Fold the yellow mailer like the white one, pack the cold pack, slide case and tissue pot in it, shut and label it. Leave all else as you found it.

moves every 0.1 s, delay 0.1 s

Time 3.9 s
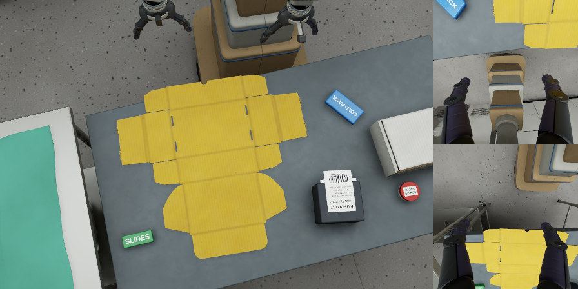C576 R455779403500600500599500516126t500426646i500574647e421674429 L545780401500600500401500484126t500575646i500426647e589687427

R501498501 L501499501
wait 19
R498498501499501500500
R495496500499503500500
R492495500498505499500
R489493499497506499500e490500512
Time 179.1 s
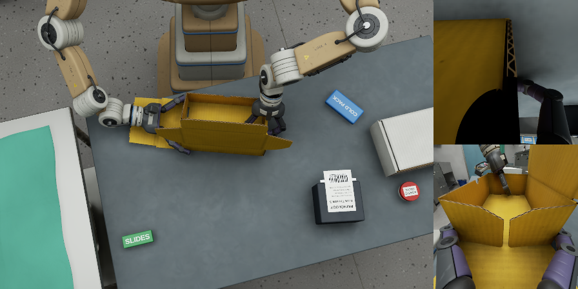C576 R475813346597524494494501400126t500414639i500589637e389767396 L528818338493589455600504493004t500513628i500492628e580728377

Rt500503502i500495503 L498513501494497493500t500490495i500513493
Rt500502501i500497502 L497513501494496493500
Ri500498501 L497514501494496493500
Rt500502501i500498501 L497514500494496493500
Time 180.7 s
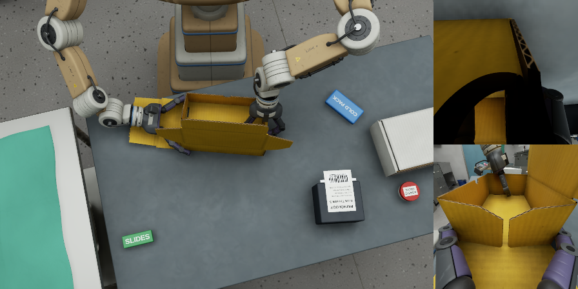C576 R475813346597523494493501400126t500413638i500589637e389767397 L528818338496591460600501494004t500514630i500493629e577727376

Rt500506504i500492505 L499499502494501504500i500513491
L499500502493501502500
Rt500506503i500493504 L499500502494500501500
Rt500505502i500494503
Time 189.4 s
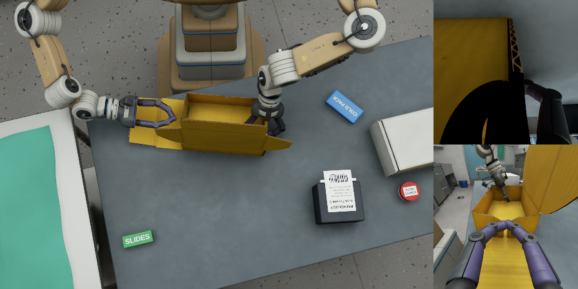C576 R460800347597523494494501400000t500493644i500501649e376761401 L528818338495589455600502494004t500512630i500491629e579729377

Rt500512490i500496377
R502498500499500501500t500511494
R511494499495500503500t500510496i500500379
R522488497490500505500t500510496i500502380
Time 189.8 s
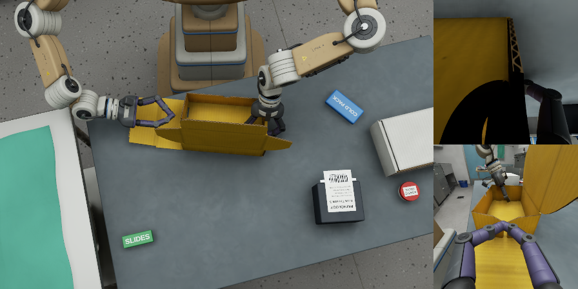C576 R461800347597524494494500400000t500489638i500494645e376761401 L528818338495589455600502494004t500512630i500491629e579729377

R533481495485499509500t500510496
R541476493482499511500t500510496i500503381
R545475492480498512500
R547476492479497513500
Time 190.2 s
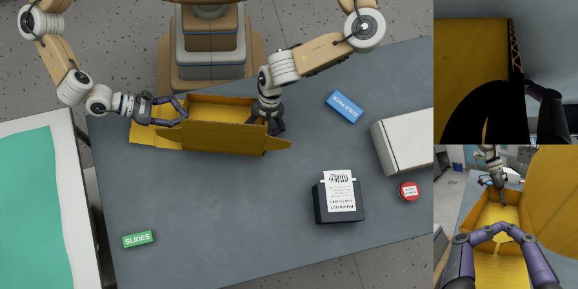C576 R473793344594533489496480402000t500487637i500492644e379761399 L528818338495589455600502494004t500512630i500491629e579729377

R548481492479497514500
R549488492480496515500e535488470
R549497492480495516500e541486470
R550502491480495516500e547487474
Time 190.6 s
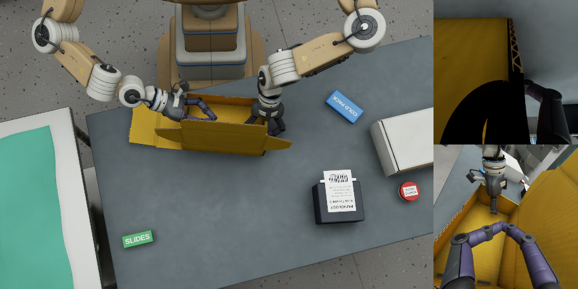C576 R497786340585549481511448415000t500486636i500491644e396756384 L528818338495589455600502494004t500512630i500491629e579729377

R549505491481494516500e551486478
R546506492483494516500e552484482
R539507493487496512500e545486488
R529507493493498506500
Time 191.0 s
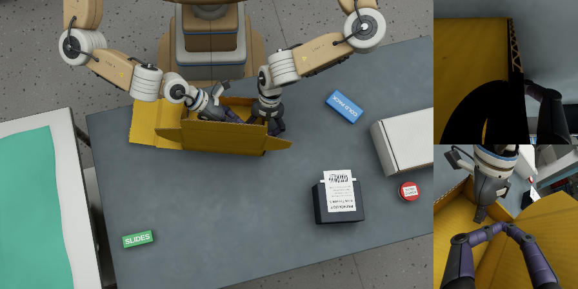C576 R517789336575561473532432434000t500486636i500491644e417750377 L528818338495589455600502494004t500512630i500491629e579729377

R520506493497499503500
R516506494 L499509501
R510506496
R505506499
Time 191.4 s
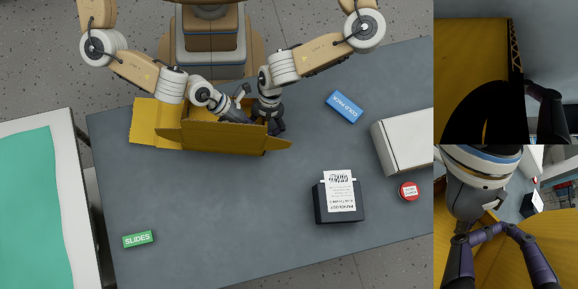C576 R526792333572563472536431437000t500486636i500491644e424748376 L528818338495589455600502494004t500512630i500491629e579729377

R502505500
R500504501
R500503501
R499503501
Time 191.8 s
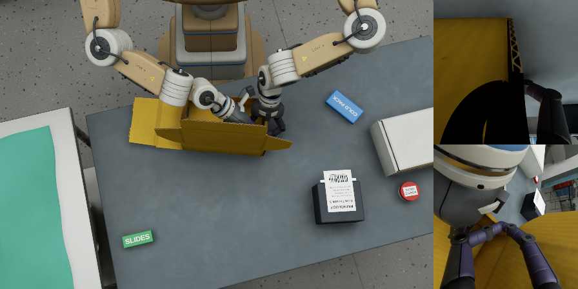C576 R527794332572563472535431437000t500486636i500492644e427749377 L528818338495589455600502494004t500512630i500491629e579729377

hold
hold
R499504501 L499509500495500499500
R499505501 L499510500
R498507501 L500511500494500499500
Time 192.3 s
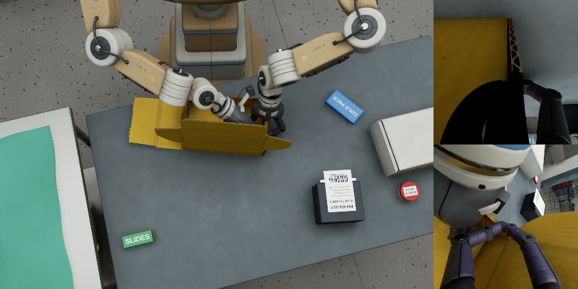C576 R528794332573562471535430437000t500487636i500492644e427749377 L528818338495589455600502493004t500512630i500491629e579729377

R498508501 L500512500
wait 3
Lt500497498i500504498
Lt500500501i500501500
L500511500t500502500i500498500
Lt500503500i500497500
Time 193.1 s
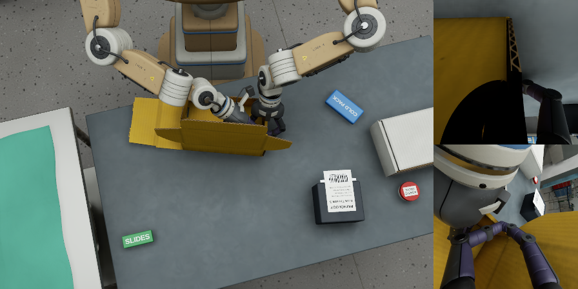C576 R528794332573562471534430437000t500487636i500492644e427750377 L528818337495589455600502493005t500513630i500491629e579729377

hold
L500510501495499499500
Lt500499500
Lt500499500i500499500
